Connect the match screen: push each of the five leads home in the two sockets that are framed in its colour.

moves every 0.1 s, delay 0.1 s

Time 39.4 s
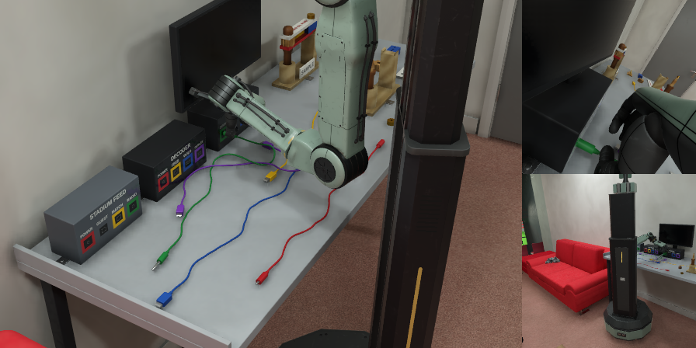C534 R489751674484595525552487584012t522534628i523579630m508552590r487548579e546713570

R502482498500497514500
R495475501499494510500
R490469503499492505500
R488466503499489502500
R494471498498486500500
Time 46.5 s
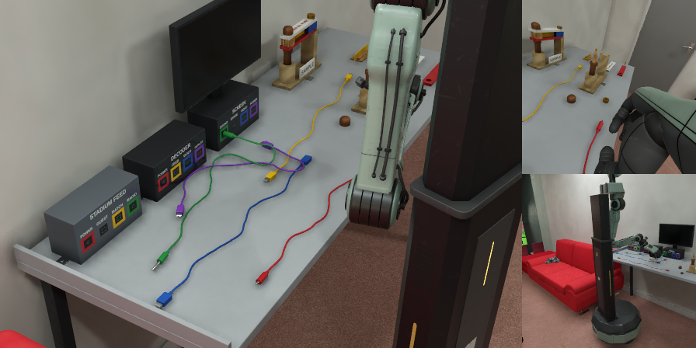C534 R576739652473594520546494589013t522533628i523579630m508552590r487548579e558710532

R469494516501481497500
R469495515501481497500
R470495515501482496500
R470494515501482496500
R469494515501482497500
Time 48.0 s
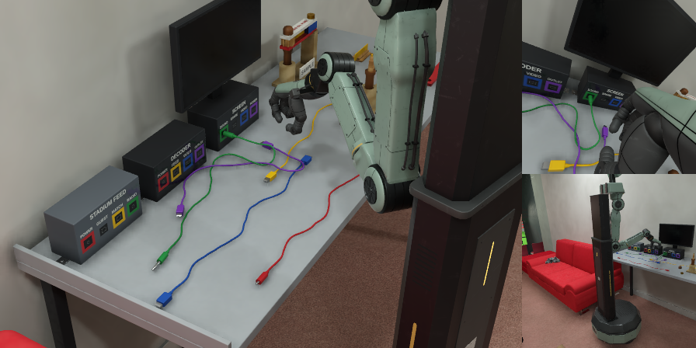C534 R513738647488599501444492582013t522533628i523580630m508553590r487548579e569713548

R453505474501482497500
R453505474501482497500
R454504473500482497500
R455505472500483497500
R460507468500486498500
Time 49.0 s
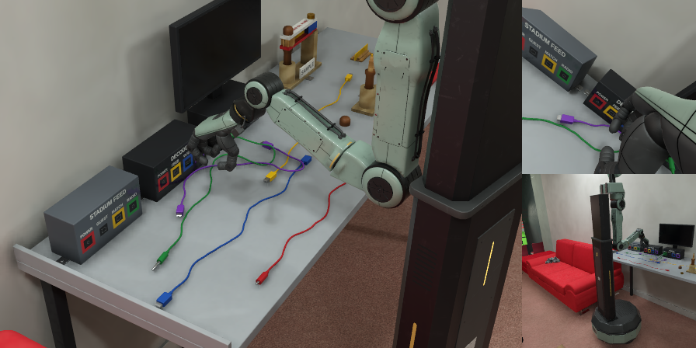C534 R472746610499600500412499548013t522533628i523580630m508553590r487548579e571713555

R477511453499497501500
R477511453499497500500
R477511454499497500500
R476511454499497500500
R476511454499497500500
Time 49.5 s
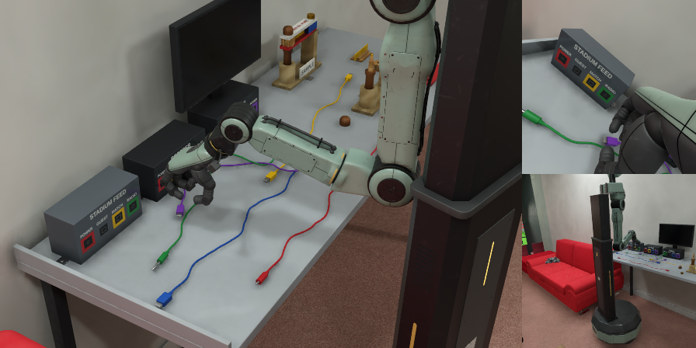C534 R458752584500600500410500543013t522533628i523580630m508553590r487548579e570713557

R477510455500497500500
R482509463
R487506474499498500500
R494503487
R498500497
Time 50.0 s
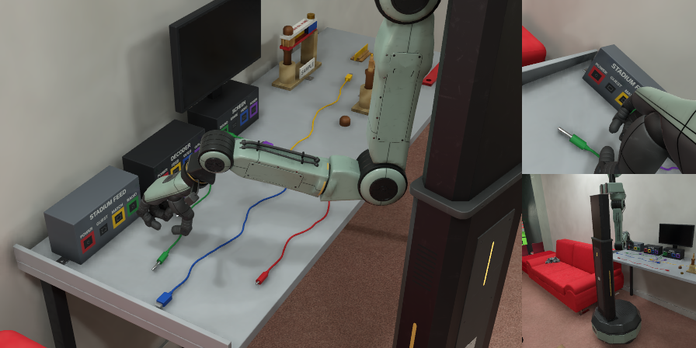C534 R449757567501600500408500539013t522533628i523580630m508553590r487548579e564713558

hold
hold
R500504499
R500508497
R500512496500501500500
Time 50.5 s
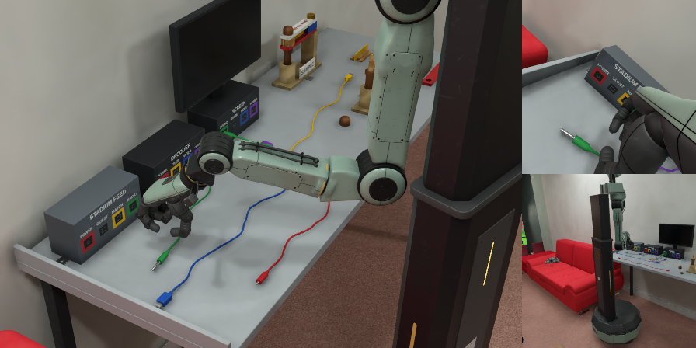C534 R449759566500600500408500539013t522533628i523580630m508553590r487548579e564713558

R500515494
R500516493
R500515494
R500513496
R500511497500501501500
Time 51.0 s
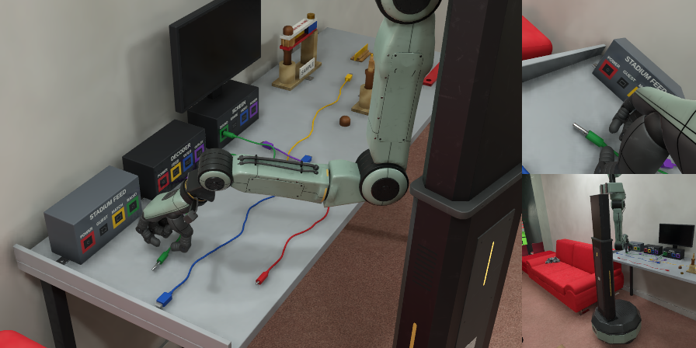C534 R449766563500600500408500540013t522533628i523580630m508553590r487548579e564713558

R500509498
R500507499500500500500
R500505500
R500504500
hold
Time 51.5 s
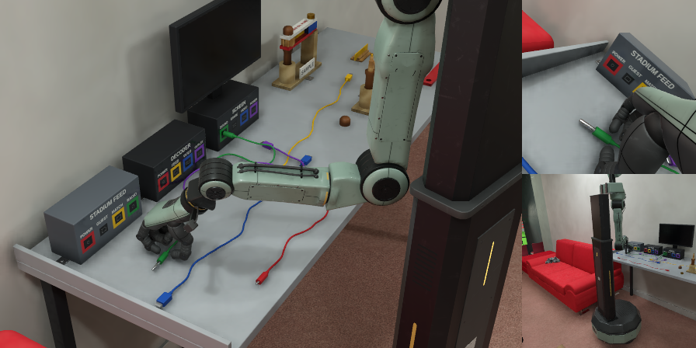C534 R449770563500600500409500540013t522533628i523580630m508553590r487548579e565713558

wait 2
R500500500
R500501500
R500502500
R500502500
R500502500
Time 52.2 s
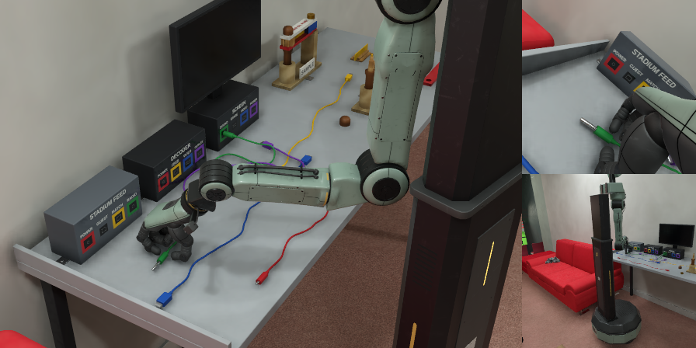C534 R449771563500600500409500540013t522533628i523579630m508553590r487548579e565713558

hold
hold
hold
Ri499501501
Ri499501502
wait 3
Rt500503501i500497501
Rt500505500i500495500
Rt500504500i501495500
Rt500503500i501495500
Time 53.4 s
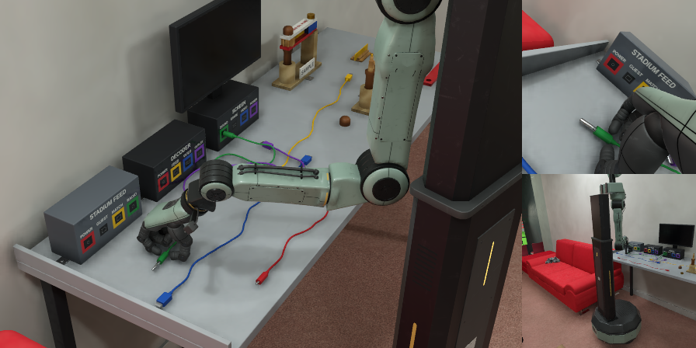C534 R449771563499600500409500540007t522537629i524575630m508552590r487548579e565713558

Ri500496500
Rt500502500i500496501
Rt500502500i500496501
Rt500503500i500496501
Rt500501499i500499499m500500499
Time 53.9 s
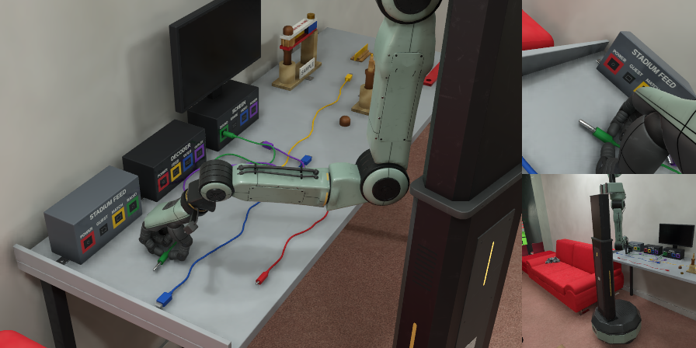C534 R449771563499600500409500540002t522540629i524569631m508552590r487548579e565713558

Rt501507496i501494496m500500497r500500497
Rt501512494i502490494m500499496r500500496
Rt501513494i502488494m500500496
Rt502513494i503488494m500500496r500500497
Ri502488494m500500496r500500497
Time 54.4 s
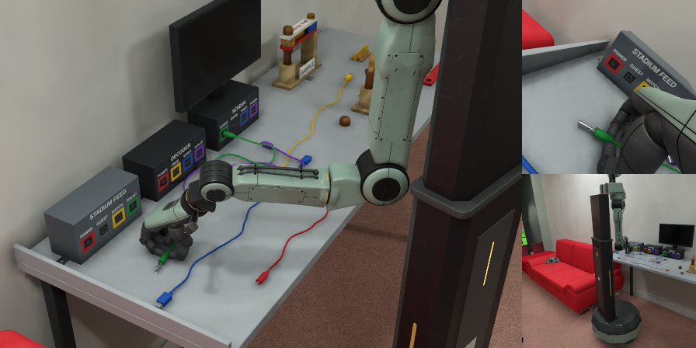C534 R449771563500600500409500540000t522542627i525568629m508552585r487548575e565713558

Rm500500496r500500497
Ri501488494m500500496r500501497
Rm500500496r500501497
hold
R500500500m500501497r500501497
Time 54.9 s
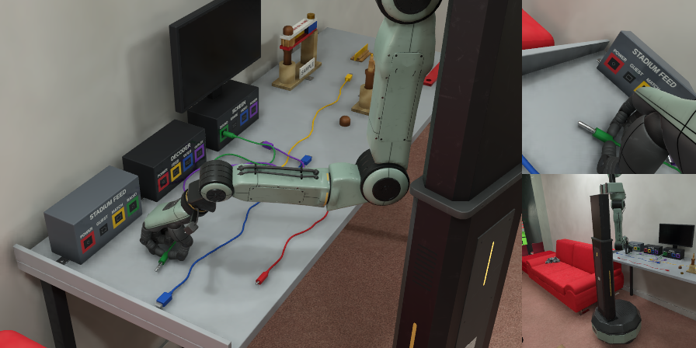C534 R449771563500600500409500540000t522542627i525568629m508552578r487549570e565713558

R500497500
R500493500500501500500
R500488500499503501500m500501499r500502499
R500483501499507501500
R500479501499511501500
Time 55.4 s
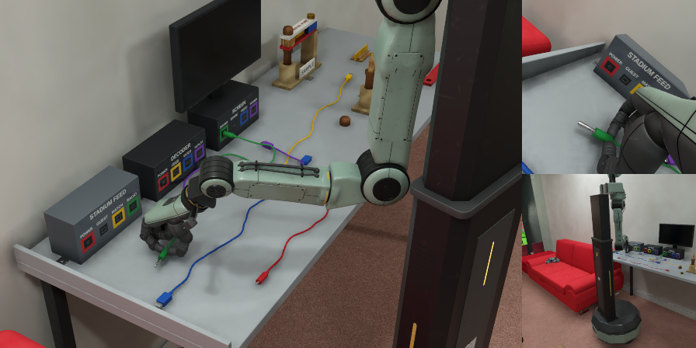C534 R449766563499600499411499545000t522542628i525568629m508554576r487552568e565713558

R503474504498513501500
R508469508497514502500
R514464514497514502500
R519461519498514501500
R523462524498514501500
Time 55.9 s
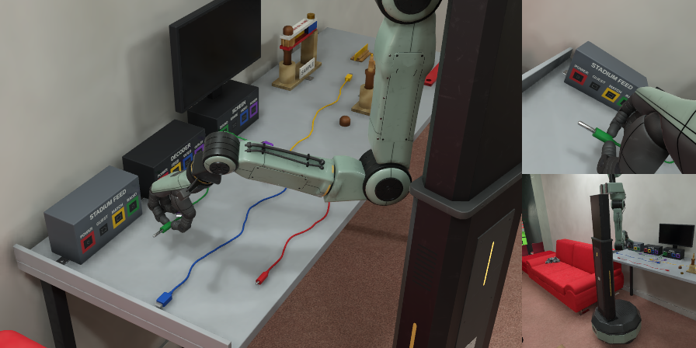C534 R456745570493600495428499569000t522542628i525568629m508554576r487552568e567713558

R526464526498515501500
R528467528498516501500
R530471530498517501500
R531475532497518501500
R531480532497518501500
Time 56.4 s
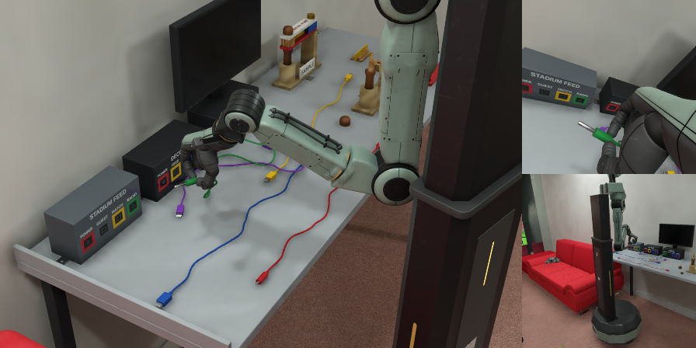C534 R470730584488599492450501587000t522542628i525568629m508554576r487552568e572713557

R529487530498518501500
R525494526498518501500
R516499519497518501500
R505502509497518502500
R492506498498518502500
